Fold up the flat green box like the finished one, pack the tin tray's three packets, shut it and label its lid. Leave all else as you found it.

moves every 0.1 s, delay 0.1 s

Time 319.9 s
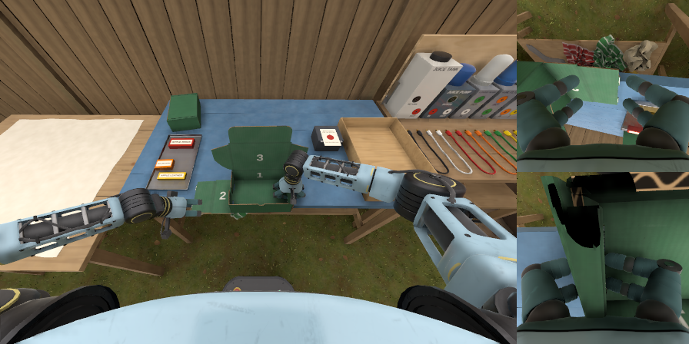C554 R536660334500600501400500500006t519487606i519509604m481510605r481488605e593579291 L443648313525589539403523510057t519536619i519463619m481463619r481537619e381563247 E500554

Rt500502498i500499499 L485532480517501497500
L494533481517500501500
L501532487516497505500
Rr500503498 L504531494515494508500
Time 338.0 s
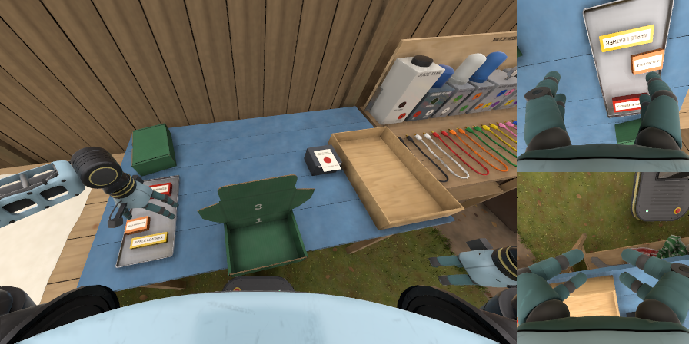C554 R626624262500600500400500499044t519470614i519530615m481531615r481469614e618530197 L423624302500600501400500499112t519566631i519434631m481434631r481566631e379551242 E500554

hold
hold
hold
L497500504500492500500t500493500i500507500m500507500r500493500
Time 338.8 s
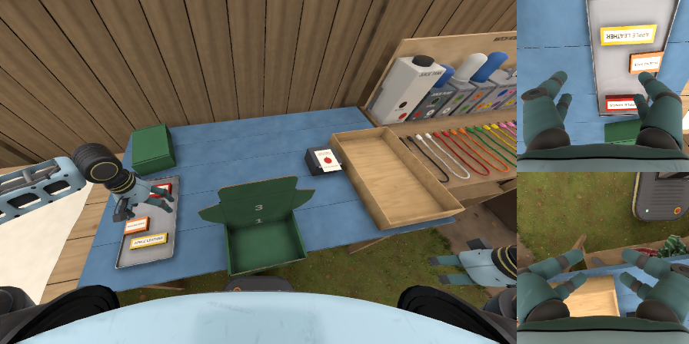C554 R626624261500600500400500499044t519470614i519530615m481531615r481469614e619530196 L421625305500600500402500482094t519555631i519445632m481445632r481555632e379552243 E500554

L490501514500478500500t500491501i500514501m500514501r500486501
L490500514501478500500t500496500i500504500m500504500r500496500
L489500514501478500500r500496500
L489500514500478500500t500496500i500507500m500507500r500492500
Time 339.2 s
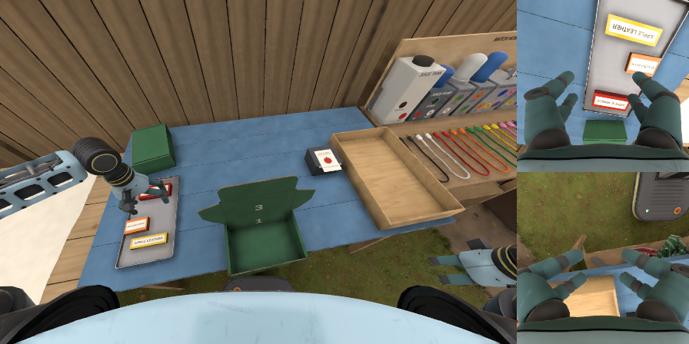C554 R626624261500600500400500499044t519470614i519530615m481531615r481469614e619530196 L417625310501600500410501456078t519548632i519454632m481453632r481547632e380554245 E500554

L490500514500478500500t500483499i500526497m500527497r500473497
L490500514500478501500t500501500i500499500m500499500r500501500
L490500514500478501500t500505499i500493499m500493499
L490500514500478500500r500515500
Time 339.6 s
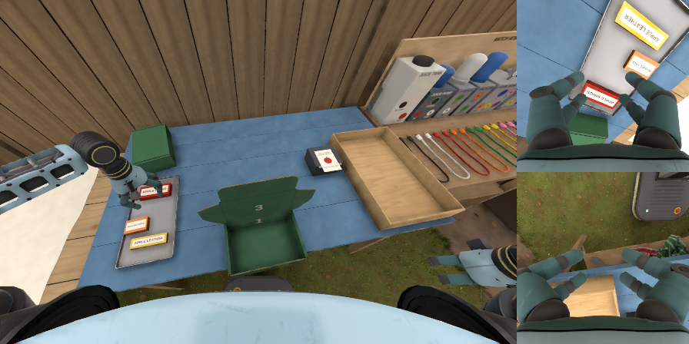C554 R626624261500600500400500499044t519470614i519530615m481531615r481469614e619530196 L413625315500600500426500433060t519541632i519464632m481464632r481536632e380555248 E500554

L490499514501478500500
L490499514501478500500t500501500
L490499514501478500500
L489500514500478500500
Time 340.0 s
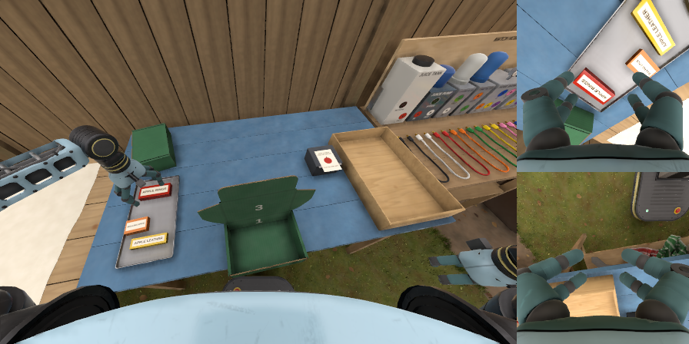C554 R626624261500600500400500499044t519470614i519530615m481531615r481469614e619530196 L410625321500600500446500416078t519548631i519453631m481453631r481547631e381556251 E500554

L490500514500478501500
L490500514500478501500
L490499514500478500500
L490500513501478500500
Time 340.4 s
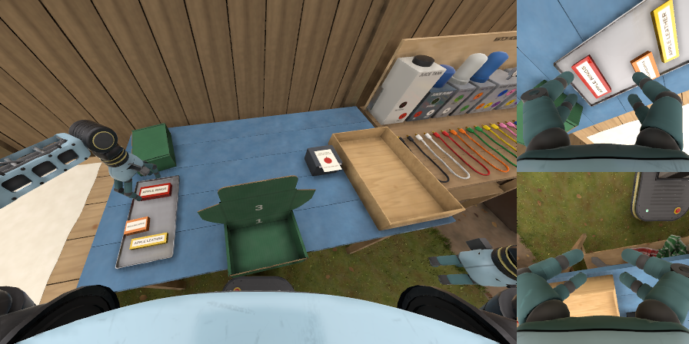C554 R626624261500600500400500499044t519470614i519530615m481531615r481469614e619530196 L406625326500600500471500404078t519548631i519453631m481453631r481547631e382558254 E500554

L490500513501478500500
L490502513500478501500
L490504514500478500500
L490507514500478500500e505502512
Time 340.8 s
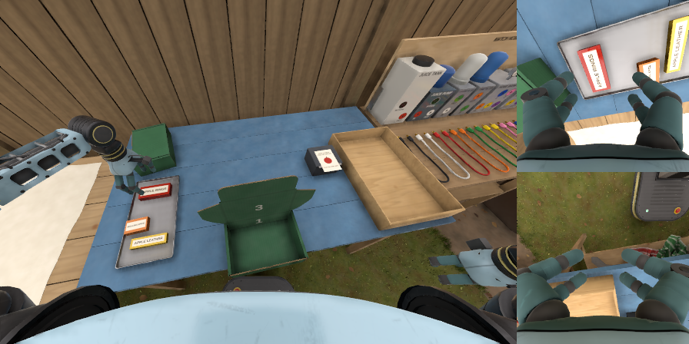C554 R626624261500600500400500499044t519470614i519530615m481531615r481469614e619530196 L402626331500600500498500400078t519548631i519453631m481453631r481547631e383559257 E500554

L490509513501480500500
L493506509501486501500
hold
hold
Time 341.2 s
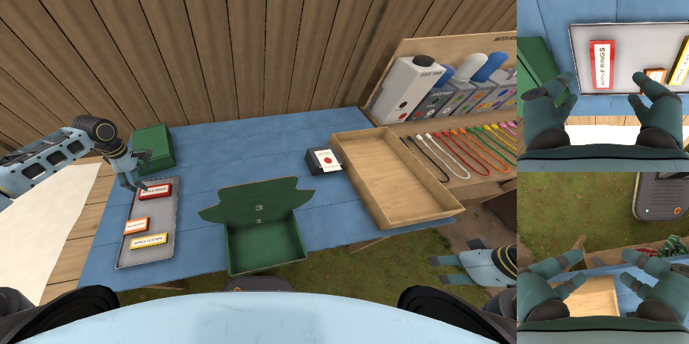C555 R626624261500600500400500499044t519470614i519530615m481531615r481469614e619530196 L399629335500600500519500402078t519548631i519453631m481453631r481547631e385560261 E500554

hold
hold
hold
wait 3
L500517497t500495500i500506500m500506500r500495500
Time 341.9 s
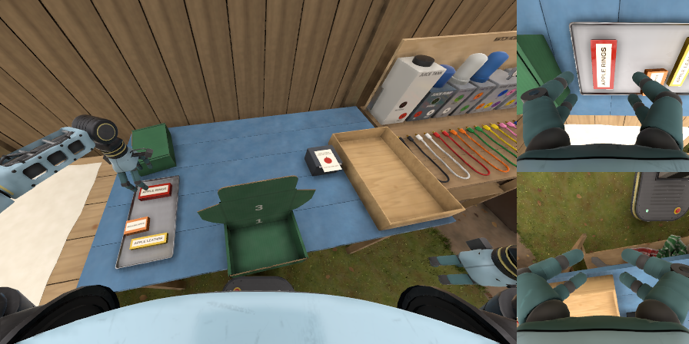C554 R626624261500600500400500499044t519470614i519530615m481531615r481469614e619530196 L399629335500600500520500402078t519548631i519453631m481453631r481547631e385561261 E500554

L500535497
L500547497t500495500
L499547498t500495500i500505500m500505500r500495500
L500542498t500499500i500501500m500501500r500499500
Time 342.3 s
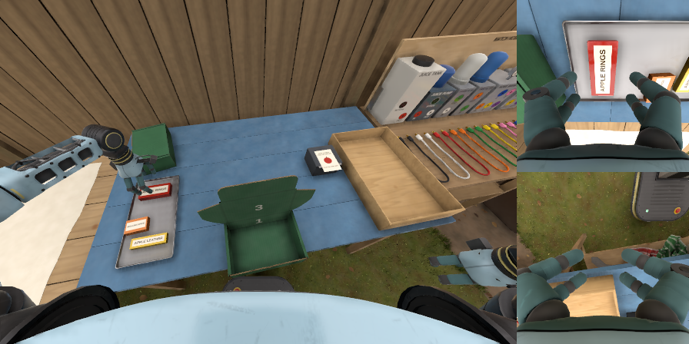C554 R626624261500600500400500499044t519470614i519530615m481531615r481469614e619530196 L399638335500600500520500402069t519543631i519458631m481458631r481544631e386564262 E500554

L500536498t500493500i500511500m500511500r500490500
L500527498t500498500i500501500m500502500r500497500
L500518499t500493499i500511499m500511499r500490499
L500510499t500501500i500497500m500497500r500502500
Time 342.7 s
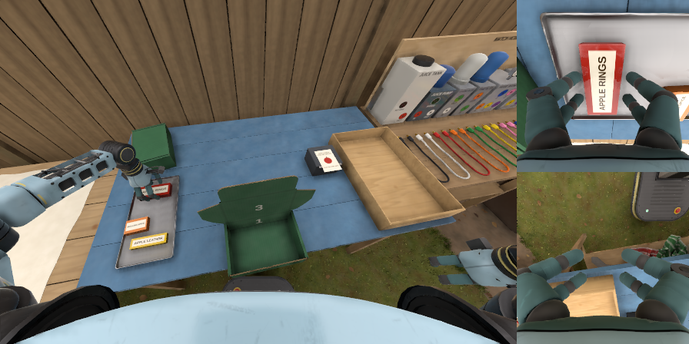C554 R626624261500600500400500499044t519470614i519530615m481531615r481469614e619530196 L399652335500600500520500402058t519538631i519464631m481464631r481538631e389569264 E500554

L500504499r500502500
Lr500504500
hold
Lr500501500
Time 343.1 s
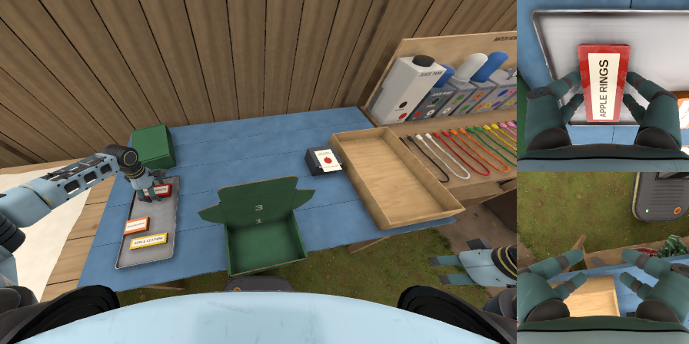C554 R626624261500600500400500499044t519470614i519530615m481531615r481469614e619530196 L399654335500600500520500402060t519538631i519462631m481462631r481538631e389570265 E500554

Lt500495500i500505500m500505500r500494500
Lm500507500r500490500
Lt500495500m500505500r500494500
L500499499t500495500i500505500m500505500r500495500
Lt500499500i500502500m500502500r500498500
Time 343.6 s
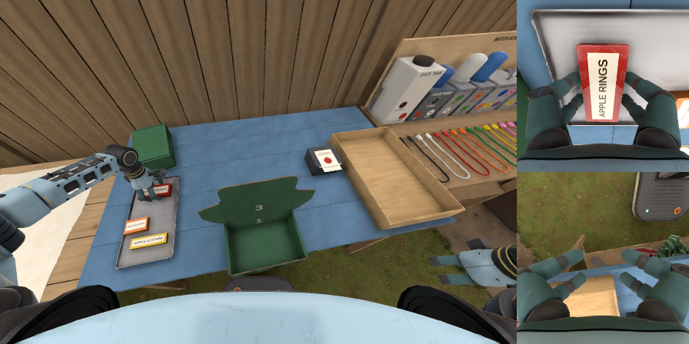C554 R626624261500600500400500499044t519470614i519530615m481531615r481469614e619530196 L399654335500600500520500402052t519534631i519465631m481465631r481534631e389570265 E500554

Lt500495499i500508499m500509499r500491499
Lt500491498i500515497m500515497r500485497
Lt500489498i500518496m500519496r500481496
L500497499
L500486499i500517497
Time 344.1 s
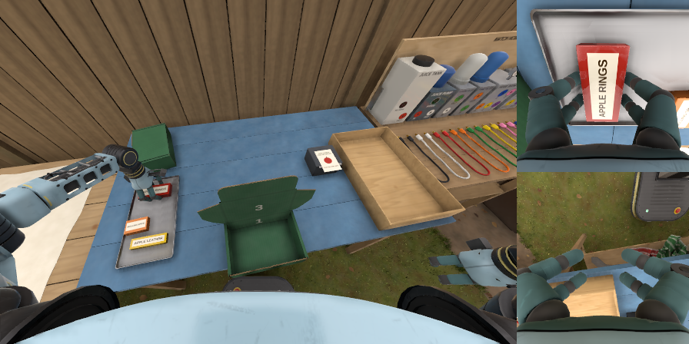C554 R626624261500600500400500499044t519470614i519530615m481531615r481469614e619530196 L399654334500600500520500402049t519532631i519467631m481467631r481532631e389570264 E500554

L500472499
L500457499
L501448498500501500500
L503448496500505500500
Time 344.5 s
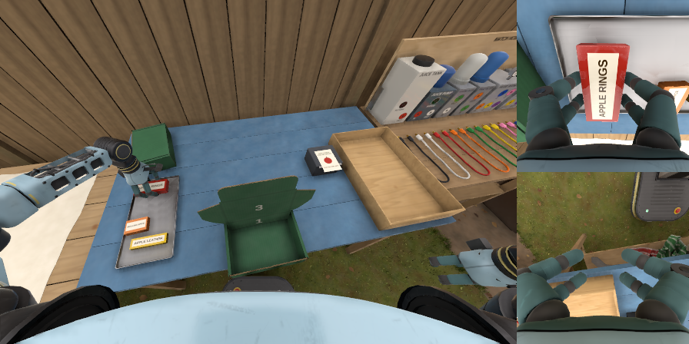C555 R626624261500600500400500499044t519470614i519530615m481531615r481469614e619530196 L399644334500600501520501402049t519532631i519467631m481467631r481532631e387567263 E500554

L505454492499510500500
L507463489499516500500
L509472486499520499500
L510482484500522499500
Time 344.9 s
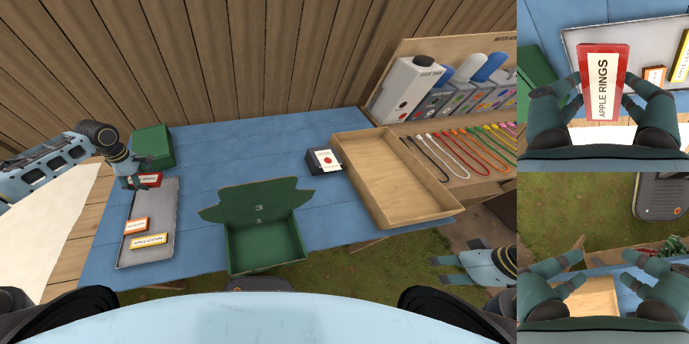C554 R626624261500600500400500499044t519470614i519530615m481531615r481469614e619530196 L401629332499600500507500400049t519532631i519467631m481467631r481532631e384561259 E500554

L510490484500523500500
L510496484499523500500
L510498484499523500500
L511499484499522500500
